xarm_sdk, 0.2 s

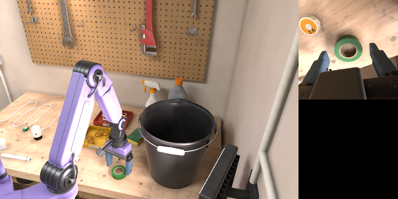R 367 133 40, -5 -3 -100, 50 -87 0, 85. Camera 98 -539 796, 45 73 -52, 85 -52 0
arm.set_servo_cartesian([366.7, 132.9, 39.8, 179.9, 3.1, 29.7])
arm.set_gripper_position(766)

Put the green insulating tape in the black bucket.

arm.set_servo_cartesian([364.8, 131.7, 22.8, 179.9, 3.0, 29.7])
